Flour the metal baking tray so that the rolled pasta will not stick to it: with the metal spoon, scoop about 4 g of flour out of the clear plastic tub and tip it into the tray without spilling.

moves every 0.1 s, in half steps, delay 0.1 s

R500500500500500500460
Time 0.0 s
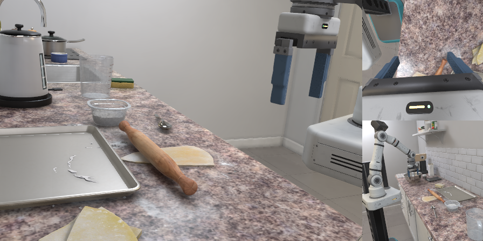C515 R550528404500600500429501430110e606417457

R496502508500500500460
R489506523500498500460
R478512545500494500460
R469520568502490502460
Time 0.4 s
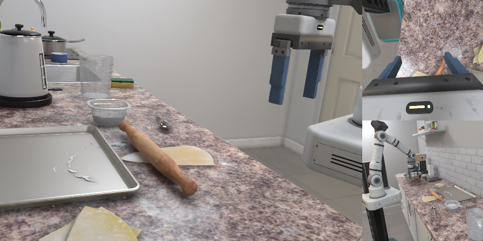C515 R548529407500600500430501429094e606417458

R460524584502482502460
R457526592502472504460
R457526592504466504461
R459524590504464506500
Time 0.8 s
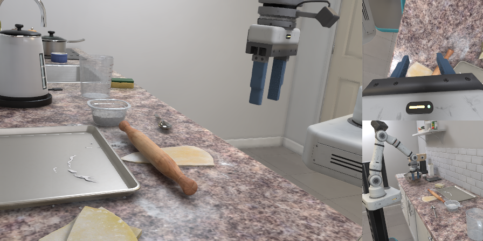C515 R539535427498600501444500417053e602417463

R460522584504462506500
R462520578504462506500
R466518572502462506500
R467518568502462506500
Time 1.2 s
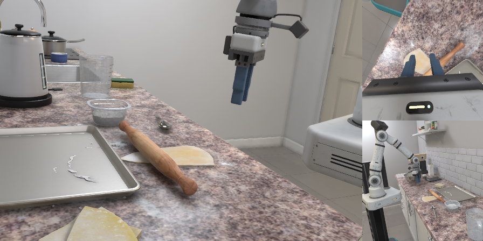C515 R531539444494600502469500405032e599417467

R469516564502462506500
R469516562502460506500
R469516560502462506500
R471516560502462506500
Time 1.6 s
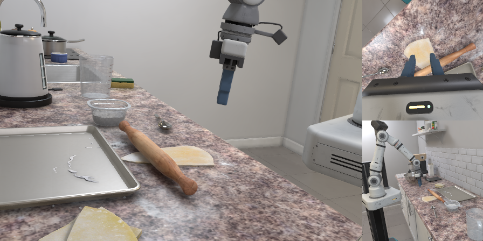C515 R525542456490600500493500400032e596418470

R473514557500462506500
R473514555500462506500
R473514553500462506500
R473514553500460504500
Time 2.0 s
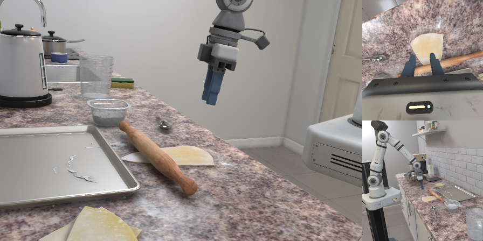C515 R519546469486599497524500403032e591420475

R475514551500460504500
R475514551498462506500
R477514549498462506500
R477512549498462504500
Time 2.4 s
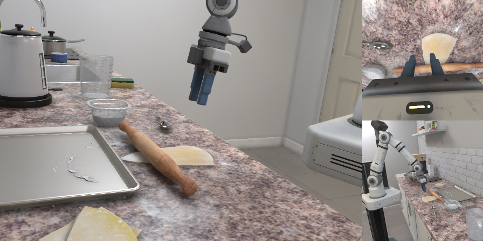C515 R513549480484598491550500413032e585422481

R477512549498460504500
R477514549498462504500
R478514547496462504500
R478514547496462504500
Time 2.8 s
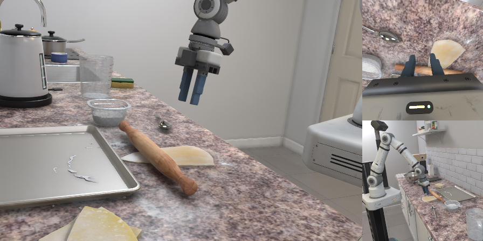C515 R508552490485598484572500431032e579426487

R478514547496462504500
R478514547496462504500
R478514545496460504500
R480514545496460502500
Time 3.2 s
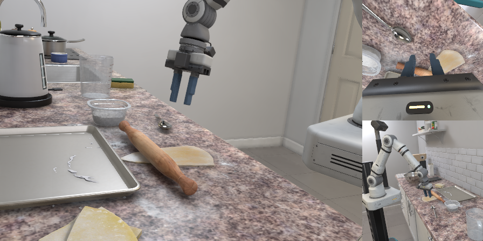C515 R504555500488597477588500453032e573431495

R480514545496462502500
R480514545496462502500
R480514547496462502500
R480514547496462500500
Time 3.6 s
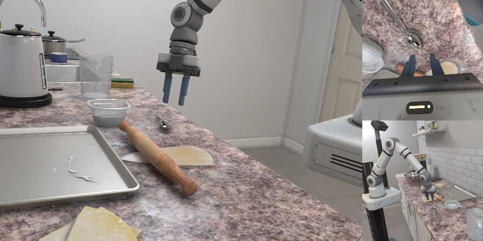C515 R499558509494596471598500480032e566437502

R480516545496462500500
R482518547496462500500
R482520545496464500500
R484520543496468500500
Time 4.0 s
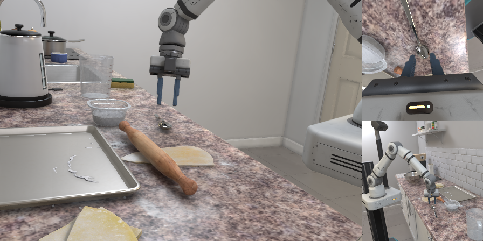C515 R495562519502595468600500508032e560446509

R486522535496476500500
R489522525498486500500
R495516514500492500500
R498506506
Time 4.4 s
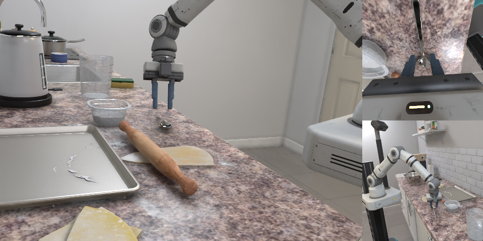C515 R493566525507594466598500520032e556453513

hold
hold
R500508500
R498518500
R498530500
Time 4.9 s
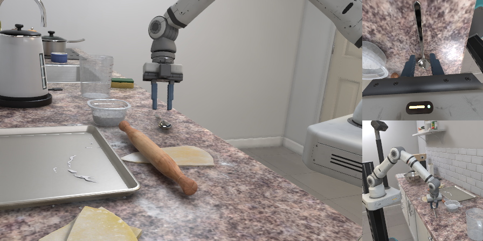C515 R493567525507594466598500521032e555454513

R500536502
R500534500
R500524500
R500516500
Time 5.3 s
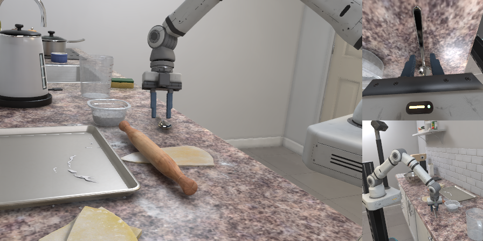C515 R493574525507594466598500521032e552458515

R500510500
hold
hold
R500502500500500500468
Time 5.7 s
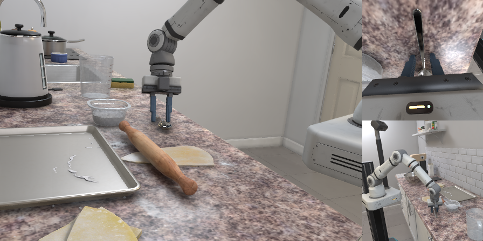C515 R493576525507594466598500521032e552459515

hold
hold
hold
hold
hold
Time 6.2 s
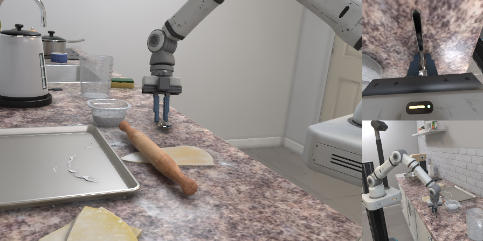C515 R493576525507594467598500521007e552459515

hold
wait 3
R498488500
R496470500
R488442505504500502500
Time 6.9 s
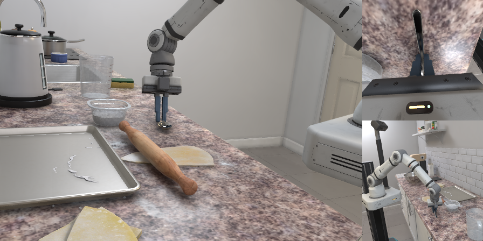C515 R492574525507594466598500521006e553457514

R478420509508502502500
R463410516518506503500
R453412520526510505500
R447420521532510504500
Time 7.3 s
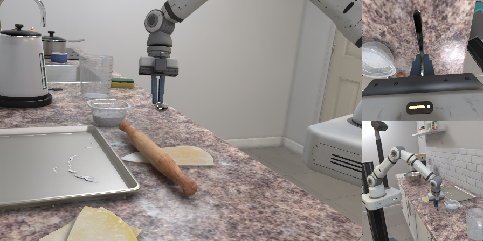C515 R487558528504597475598500518006e557450510

R447430519536512504500
R447444517536512504500
R449450515536512504500
R451458513536512504500
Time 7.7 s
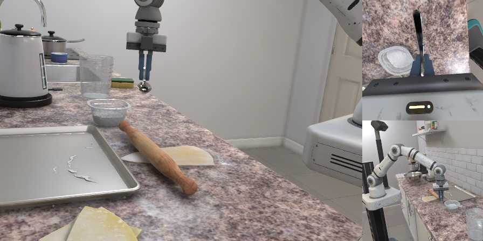C515 R475544532500600500600500510006e556448503

R450464511538512502500
R450470509538512502500
R450476505536512502500
R456484502532510500500
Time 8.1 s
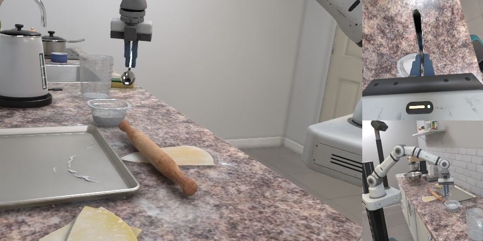C515 R465537534500596527600500501006e550452496

R462492502528510499500
R472504501520508499500
R482512501514504499500
hold
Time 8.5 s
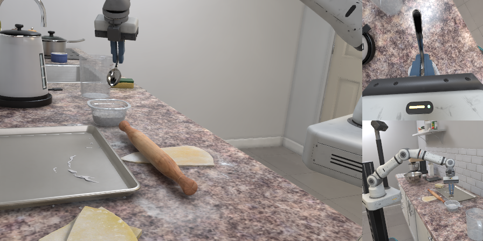C515 R458536534502590543600500495006e545459493

hold
hold
R500500498
hold
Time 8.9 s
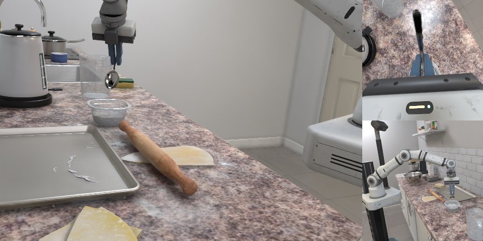C515 R457537534503589545600500494006e544460493

R500508498506500500500
R500516498514500499500
R500530496522500499500
R500540494526500499500
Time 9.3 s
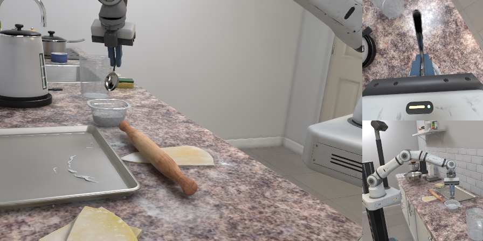C515 R457540534503586551600500494006e543462490

R500544494526500499500
R500542492520500499500
R500536494
R500532494498500500500
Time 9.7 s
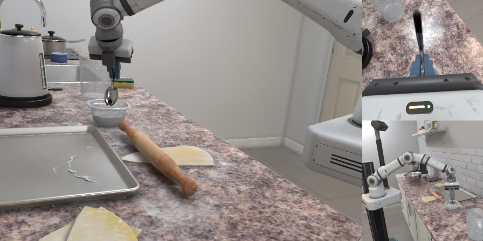C515 R457549533504577564600500494006e540467487

R500526494488500501500
R500522492482500501500
R500520492478500501500
R500520492478500503500
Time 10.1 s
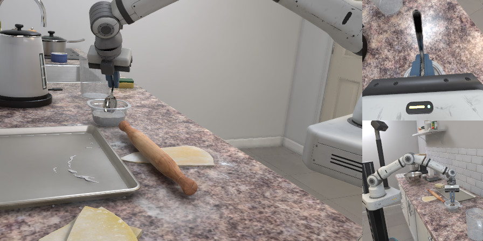C515 R457554531503582557600500494006e539468489

R500520492476500503500
R502520492474500501500
R500518492472500501500
R499516490472500501500
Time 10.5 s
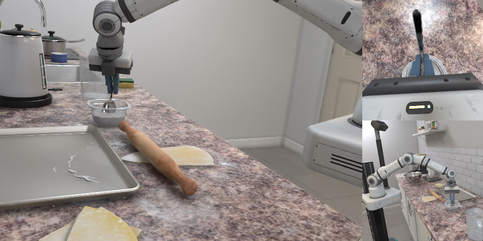C515 R457559529502591542600500494006e540468493

R499514490470498502500
R499512490470498502500
R500508496470500502500
R502502500470500502500
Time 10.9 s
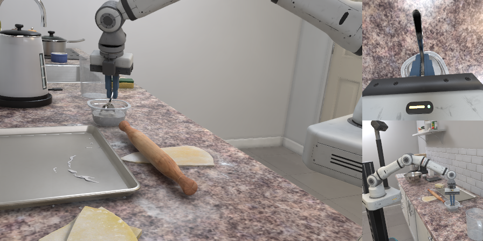C515 R456561528501598522600500495006e540469498

R502500504468500502500
R502498506466500502500
R500496508464500502500
R500492506464500502500
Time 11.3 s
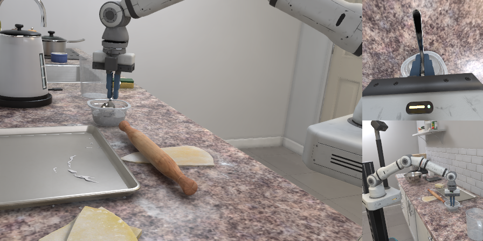C515 R457561528500600498600500495006e541472506

R500488506462500502500
R500482504462500504500
R497478490464500504500
R494476468470500502500
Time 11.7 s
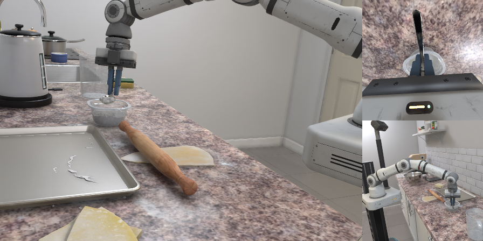C515 R456559529498596472600500494006e541478514

R489482440478500501500
R484490421486500501500
R481494411
R481498409498500500500
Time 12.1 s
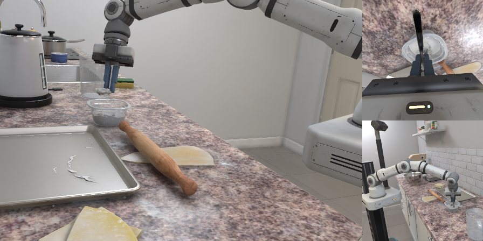C515 R454556519498591459600500494006e540478511

R481500411
R481502411
R479500411
R481500411
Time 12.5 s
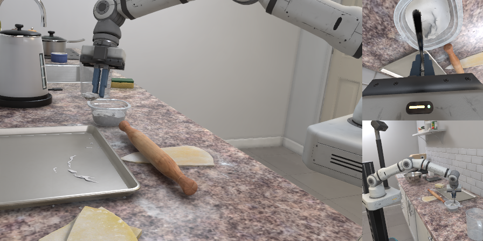C515 R450556500498591458600500494006e538476502

R482500415
R484500423498500500500
R487500435
R489498448
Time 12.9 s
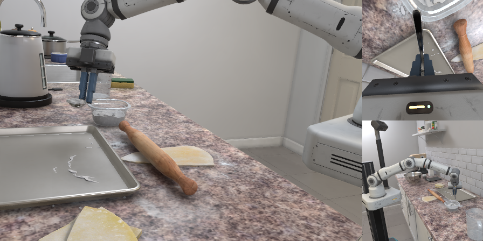C515 R446556480498591458600500494006e536477491

R492498464
R495498476
R497500488
hold
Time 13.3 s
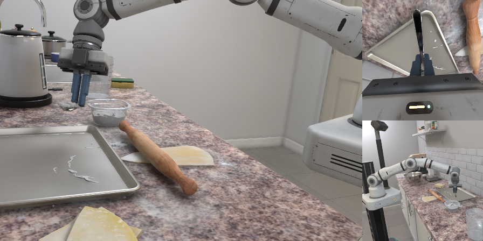C515 R444556473498591458600500494006e535477488

hold
hold
R500496502506500502500
R500494502512500503500
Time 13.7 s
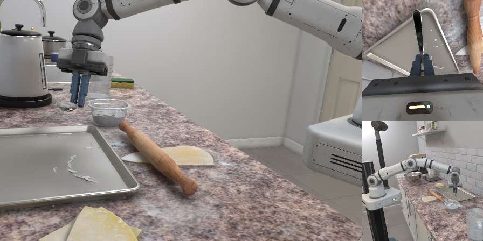C515 R444556473497591459600500494006e535477488

R502492500522500505500
R500490502530500504500
R500486502534500506500
R500486500536502508500
